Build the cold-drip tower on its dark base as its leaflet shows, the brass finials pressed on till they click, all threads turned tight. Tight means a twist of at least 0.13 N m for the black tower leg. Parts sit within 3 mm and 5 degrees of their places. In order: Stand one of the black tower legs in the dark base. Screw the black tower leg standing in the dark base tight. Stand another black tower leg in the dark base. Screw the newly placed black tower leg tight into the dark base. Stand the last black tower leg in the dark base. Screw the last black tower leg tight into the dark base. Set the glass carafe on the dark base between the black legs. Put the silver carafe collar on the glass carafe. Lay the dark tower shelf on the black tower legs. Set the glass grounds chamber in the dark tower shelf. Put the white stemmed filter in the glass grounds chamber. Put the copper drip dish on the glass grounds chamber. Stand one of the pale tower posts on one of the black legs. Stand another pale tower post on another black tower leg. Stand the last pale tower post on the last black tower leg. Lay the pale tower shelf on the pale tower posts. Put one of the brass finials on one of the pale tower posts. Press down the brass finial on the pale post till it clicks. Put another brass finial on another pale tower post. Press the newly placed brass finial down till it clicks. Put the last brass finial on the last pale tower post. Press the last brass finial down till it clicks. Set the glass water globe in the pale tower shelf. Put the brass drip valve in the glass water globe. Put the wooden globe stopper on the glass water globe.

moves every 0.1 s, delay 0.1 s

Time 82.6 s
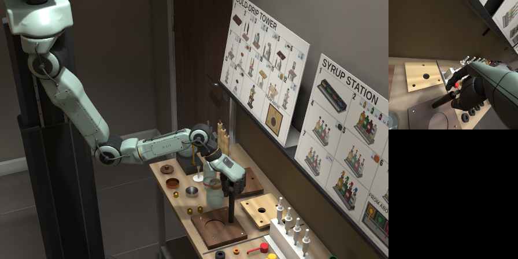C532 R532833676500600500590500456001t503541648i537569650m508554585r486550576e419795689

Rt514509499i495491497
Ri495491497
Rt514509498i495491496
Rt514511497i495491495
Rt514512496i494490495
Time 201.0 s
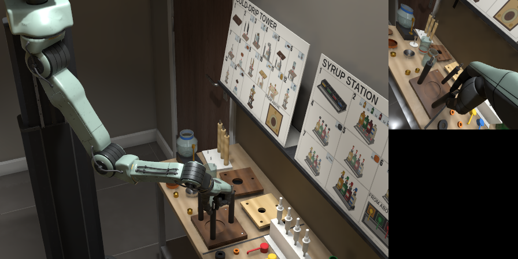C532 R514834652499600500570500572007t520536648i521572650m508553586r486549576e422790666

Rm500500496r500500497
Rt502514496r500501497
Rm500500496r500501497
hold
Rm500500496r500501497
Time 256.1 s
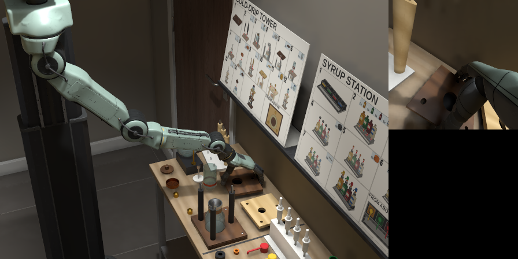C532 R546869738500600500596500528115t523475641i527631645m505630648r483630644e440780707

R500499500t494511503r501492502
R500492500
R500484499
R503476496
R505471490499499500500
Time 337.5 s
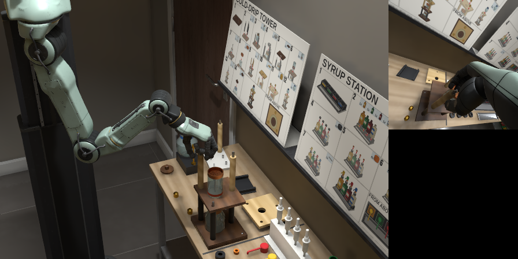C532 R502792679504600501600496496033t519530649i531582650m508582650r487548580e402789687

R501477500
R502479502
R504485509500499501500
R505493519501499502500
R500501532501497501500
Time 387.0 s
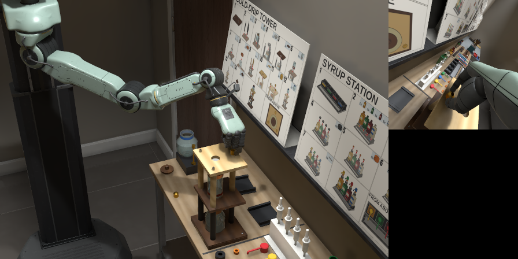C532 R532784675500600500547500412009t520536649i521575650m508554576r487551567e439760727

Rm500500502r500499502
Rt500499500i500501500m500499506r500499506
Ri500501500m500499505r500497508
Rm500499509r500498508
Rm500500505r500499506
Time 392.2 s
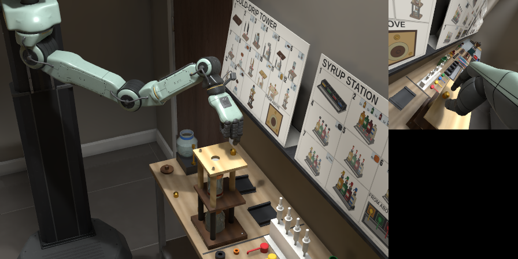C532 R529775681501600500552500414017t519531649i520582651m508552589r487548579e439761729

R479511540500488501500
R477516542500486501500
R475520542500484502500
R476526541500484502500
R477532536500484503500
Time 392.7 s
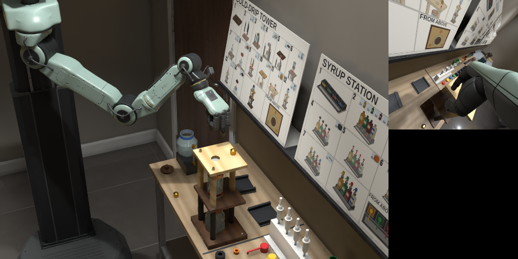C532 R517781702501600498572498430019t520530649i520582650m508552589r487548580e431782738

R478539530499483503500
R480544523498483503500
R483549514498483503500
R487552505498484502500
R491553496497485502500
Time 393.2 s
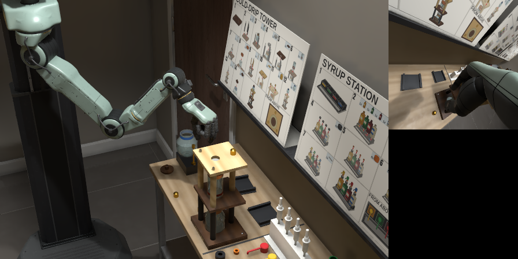C532 R506803717498600494590499456019t520530649i520582650m508552589r487548580e415802744

R493552489497486501500
R495551485497488501500
R496551482497488501500
R498549480497489500500
R498546479497490499500
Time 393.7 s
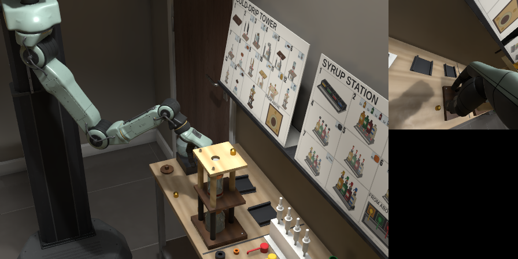C532 R502831711497599487598501481019t520530649i520582650m508552590r487548580e401813743

R499540482498491499500
R500532485499493500500
R500522489499496500500
R500514494499498499500
R499507498
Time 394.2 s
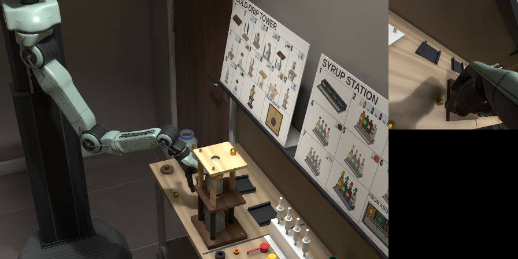C532 R502851702499599483600501496019t520530649i520582650m508552590r487548580e396815740

hold
hold
hold
hold
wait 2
R501508498
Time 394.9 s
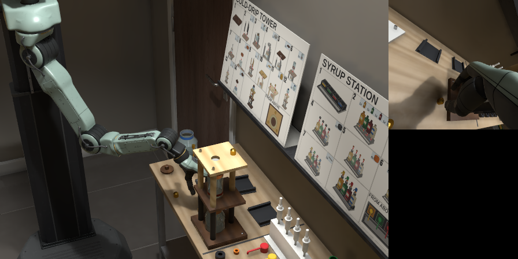C532 R502853701500599483600500496019t520530649i520582650m508552590r487548580e395816740

R501517497
R501521496
R501523496
R500522496
R500521496
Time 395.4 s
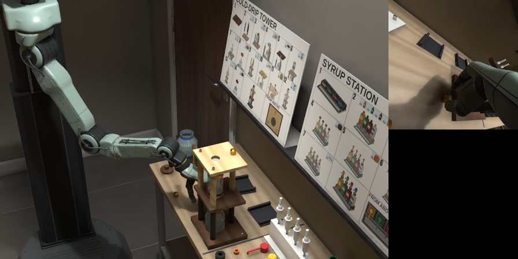C532 R502863699499599483600500497019t520530649i520582650m508552590r487548580e394816740

R500517497
R499513498
R499507499
hold
hold
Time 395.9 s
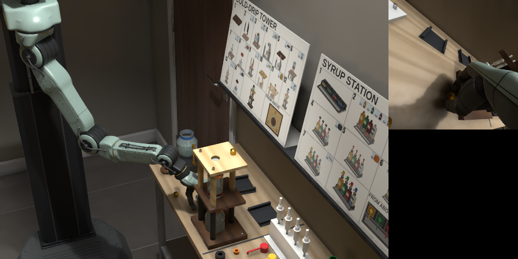C532 R502870698499599483600500496019t520530649i520582650m508552590r487548580e394816740

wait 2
Rt500504500i500496500
Rt500506500i500494500
Ri500494500
Rt500505500i501494500
Rt500504500i501494500
Rt500504500i501494500
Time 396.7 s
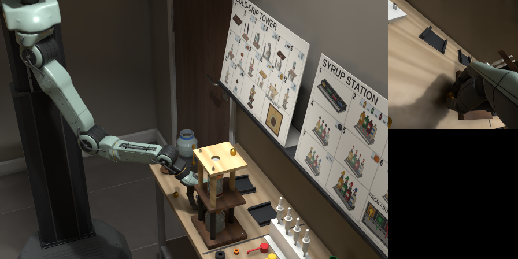C532 R502870698500599483600500496009t520536649i521575650m508552589r487548580e394816740

Rt500500499i500498500
Rt500504499i500495498m500500499r500500499
Rt500508498i501491497m500500496r500500497
Rt501511497i502490496r500500496
Rm500500496
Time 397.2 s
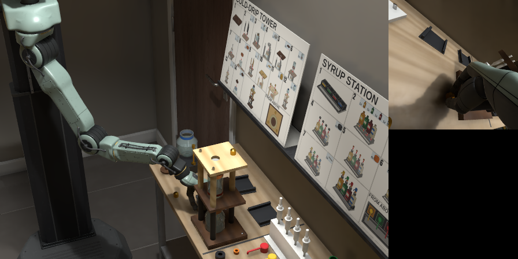C532 R502870698500599483600500496007t519537649i521572650m508553587r487548578e394816740

Rt501511497i501490497m500500496r500500497
Rm500500496r500500497
Rm500500496r500500497
Rm500500496r500501497
R500496500r500501497
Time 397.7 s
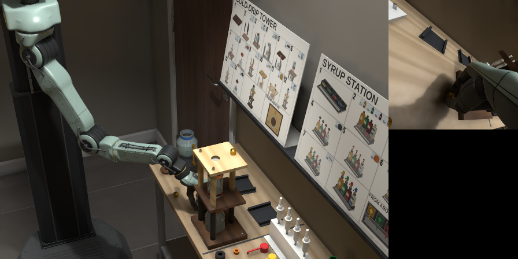C532 R502870698500599483600500496006t519538648i521572650m508553581r487548573e394816740

R500488500m500500497r500501497
R499483503m500500497r500501497
R497483508
R494483518m500501498r500501498
R491479529
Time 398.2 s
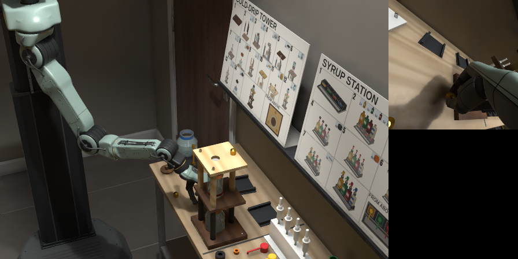C532 R501863701500598483600499496006t519538648i521572650m508553577r487550569e393817740

R487472536
R486465537
R486460532500499501500
R487456525
R490451517
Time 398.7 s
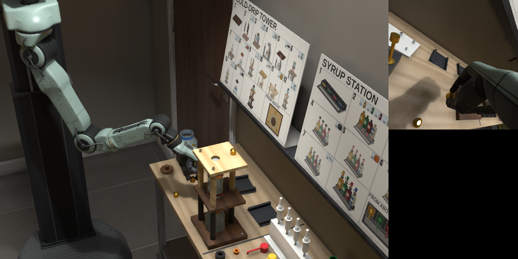C532 R494845719500598482600499497006t519538648i521572650m508554576r487551568e388821748

R493447508
R495446498
R498447489
R500448482
R502450477
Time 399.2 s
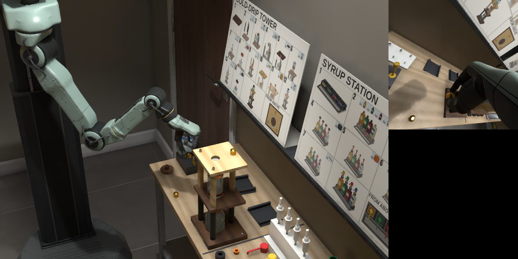C532 R491816719500598482600499497006t519538648i521572650m508554576r487551568e397816746

R505452472
R506455468
R507458466
R509460463500501500500
R511463461
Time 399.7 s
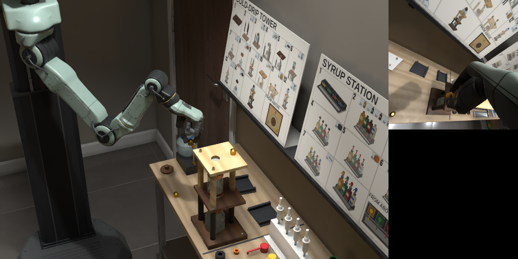C532 R494791702500598483600500497006t519538648i521572650m508554576r487551568e413801732

R512468461
R513475463
R512483467
R510493476
R507503486
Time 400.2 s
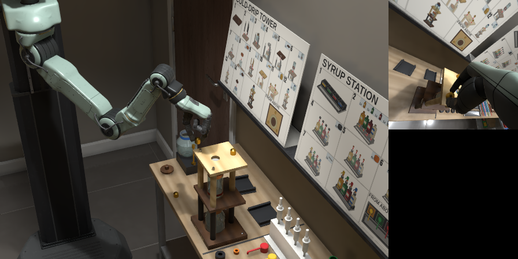C532 R501777683499599483600501497006t519538648i521572650m508554576r487551568e421784718

R503506494
hold
R500501500
hold
hold
hold
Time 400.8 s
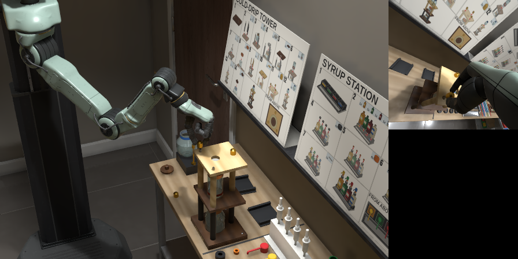C532 R502779680499598483600500497006t519538648i521572650m508554576r487551568e421783717

Rt502510498r500501500
hold
hold
R500503501
R501507501
R501509501
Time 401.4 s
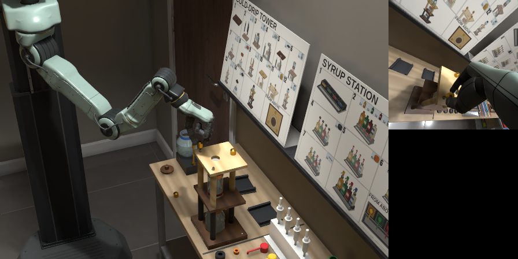C532 R502779680500598483600500497006t520538649i521572650m508554576r487552568e421784717

R500508501
R500507500
R500506500
R499504500
hold
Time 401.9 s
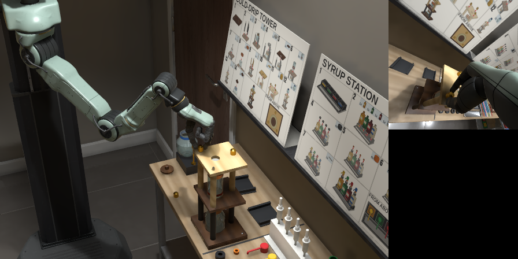C532 R503784680499598483600500497006t520538649i521572650m508554576r487552568e420786718

hold
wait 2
R500500500t501505499i501495499
Rt500499500i500499500
Ri500501500
Rt500499500
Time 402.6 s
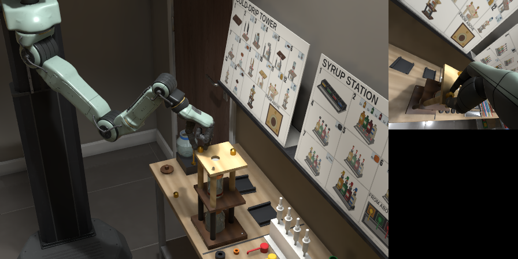C532 R503784680500598483600500497008t520536649i521573651m508554576r487552568e419787718

Ri500501500
Rt500499500i500501500
Rt500495500i499505500m500500501r500500501
Ri499506500m500501504r500498505
Rt500497500m500500506r500497508
Rt499500500i500502500m500496507r500497508
Rt500501500m500498508r500499506
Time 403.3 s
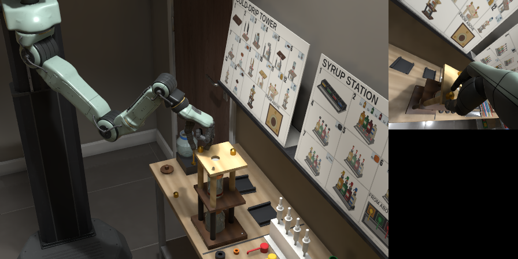C532 R503784680500598483600500497017t520531649i520580651m508554581r487549574e419787718

Rm500501505r500500504
Rm500502504r500500503
Rm500500503
Rm500500502
Rm500500502
hold
R500497500
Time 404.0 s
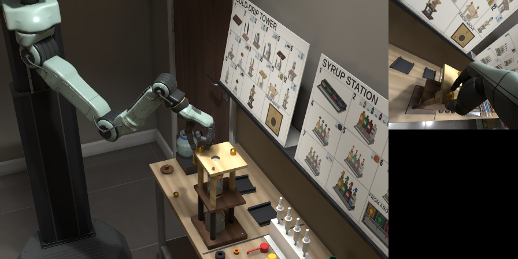C532 R503784680500598483600500497015t519532649i521580651m508553589r487548579e419787718

R500491500
R500488500
R499489499
R499493499
hold
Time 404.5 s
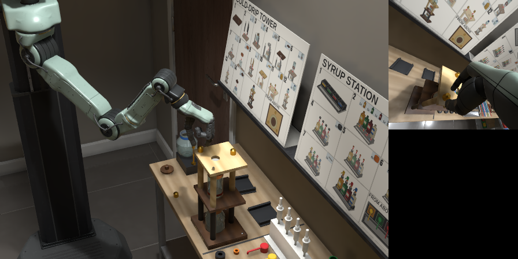C532 R502780680500598482600500497015t519532649i521580651m508553590r487548580e421784717

R500499500
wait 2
Rt500504500i500495500
Rt500505500i500493500
Rt500505500
Rt500505500i501493500
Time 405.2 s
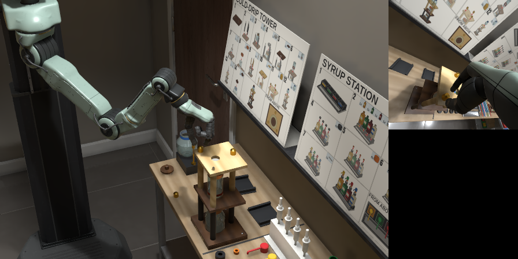C532 R503779680500598483600500497009t520536649i521575651m508553590r487548580e421784717

Rt500504500i501493500
Rt500504500i501493500
Rt500505500i501493500
Rt500505500i501494500
Rt500505500
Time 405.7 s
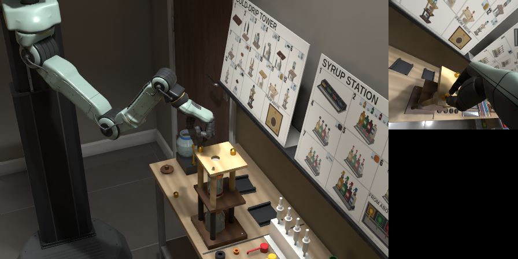C532 R503779680500598483600500497000t520542649i522566651m508553590r487548580e421784717

Rt499505500i500497499
Rt500505500
Rt500501499
Rt501505498i501494498m500500498r500500499
Rt500504498i501494498m500499496r500500497
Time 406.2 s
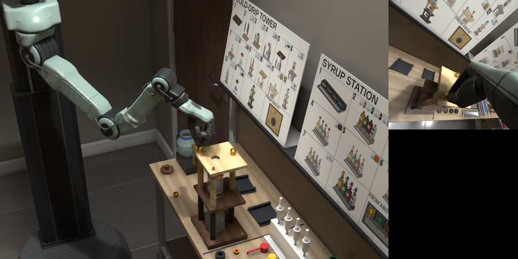C532 R503779680500598483600500497000t520547649i522563651m508553590r487548579e421784717

Ri501495499r500500496
R500502500t500504499m500500496
R500505500m500500497r500501497
R500507500m500500497
R500508500m500500498r500501498
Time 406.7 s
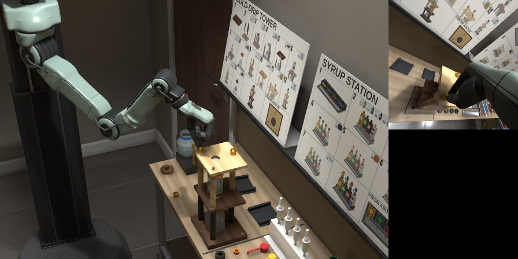C532 R503781680500598483600500497000t519547649i523562650m508552584r487549575e421784717

R500509500t501506498i501495498
R500512500t501510497i501491497m500501498r500501498
R500513499t501511497i501490497m500500497r500501497
Rm500500496
Rr500501497
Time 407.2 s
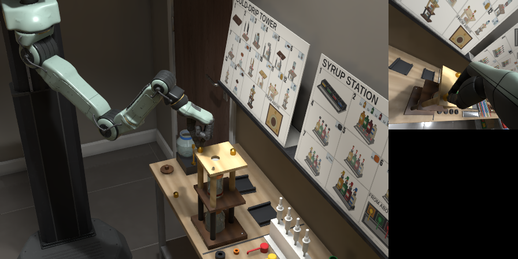C532 R503781680501598482600499497000t519547649i523561650m508553581r487550571e420785717

Rm500501497r500501497
hold
R500508499t501508497i501493498r500500499
R500500499t501498499i499506501m500499505r500498504
R500492500t501486500i498517500m500498509r500499508
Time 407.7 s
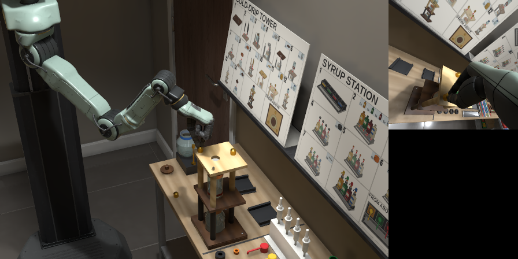C532 R503781680500598482600499497000t519547649i523561650m508554577r487551568e420785717

R499485501t500483500i497521501m500500508r500498511
R497485508i498519500m499501508
R493492519501500500500t500493500i499510499m500500503r500499504
R490504529502500500500m500500503
R487517536502500500500
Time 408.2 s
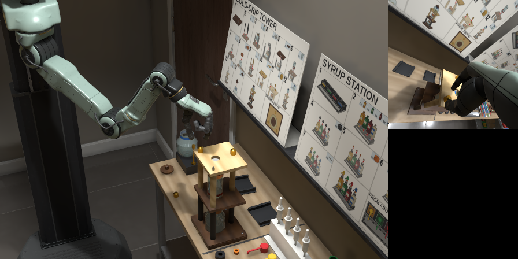C532 R501776686500599483600500497018t519530649i520582650m508553588r487549580e422783718

R485528537502500500500
R484535533502500501500
R484540528502500501500
R485544524502500500500
R486546521502500500500
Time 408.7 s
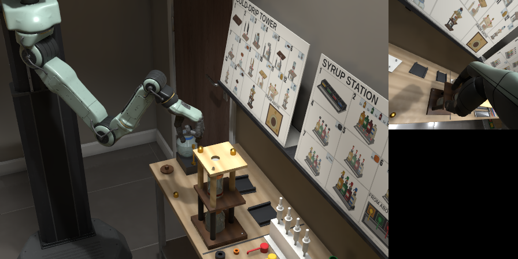C532 R492794704500599486600499496019t519530649i520583650m508553589r487549580e413800730

R487546518502500501500
R487547516502500501500
R487547515502500500500
R486548513502500500500
R487548512503500500500
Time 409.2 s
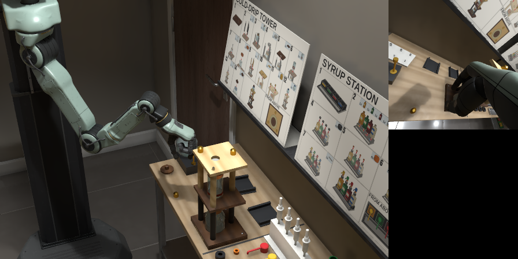C532 R485820714500599490600500496019t519530649i520583650m508553589r487549580e395816740

R487548512504499500500
R488546511504500499500
R489543510504500499500
R490537509504500500500
R493527506504500500500
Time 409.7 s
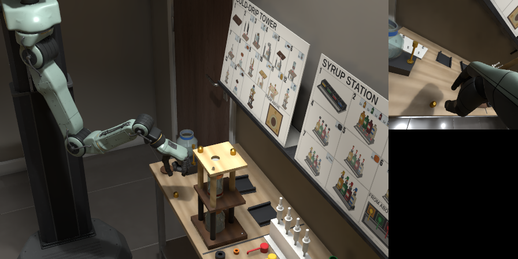C532 R478845720500600497600500497019t519530649i520583650m508553589r487549580e378824748

R496519503
R499510502
R499504501
hold
R500500500
